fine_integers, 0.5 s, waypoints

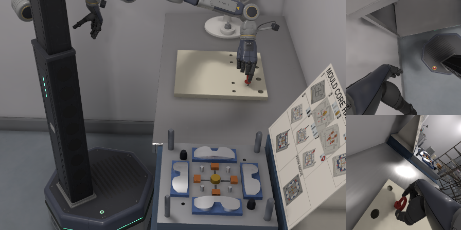R 508 -404 63, 0 -1 -100, -60 -80 1, 24, tips 15 19 124, 15 73 125, 6 44 68, -10 40 60, -21 40 55. L 116 258 63, -67 14 -73, -75 -9 66, 96, tips 15 12 123, 21 -106 124, 4 -106 125, -13 -107 122, -28 -104 102. Base. Camera -598 -1546 1087, 43 66 -62, 84 -54 1
50759,-40399,6341,29759,-9848,-41,2371,1514,1942,12400,1497,7264,12516,627,4362,6775,-957,4031,6045,-2113,3954,5483,11646,25756,6293,18806,-18082,-8663,9600,1506,1200,12308,2109,-10566,12423,400,-10620,12530,-1254,-10691,12154,-2814,-10437,10222,0,0,0

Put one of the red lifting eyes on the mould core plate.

47747,-43882,10179,30206,-8376,-46,904,1607,3988,11922,1729,5261,12018,629,4466,6290,-1053,4204,5602,-2123,4077,5215,11641,25757,6293,18811,-18081,-8669,9600,1506,1200,12308,2109,-10566,12423,400,-10620,12530,-1254,-10690,12154,-2814,-10437,10222,-5,0,3
